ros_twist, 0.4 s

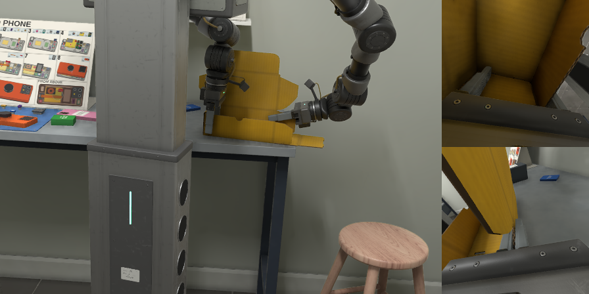R 445 -215 47, -7 96 -27, 100 7 -1, 3. L 356 -43 26, 1 6 -100, -100 -6 -1, 91. Base. Camera -1236 -452 495, 92 22 -31, 25 -97 5

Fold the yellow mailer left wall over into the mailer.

right_twist: {linear: {x: 0.000, y: 0.000, z: 0.000}, angular: {x: 0.00, y: 0.00, z: 0.00}}
right_gripper: {position: 0.000}
left_twist: {linear: {x: 0.002, y: -0.010, z: 0.001}, angular: {x: 0.00, y: 0.00, z: 0.00}}
left_gripper: {position: 0.091}
cmd_vel: {linear: {x: 0.000, y: 0.000}, angular: {z: 0.000}}
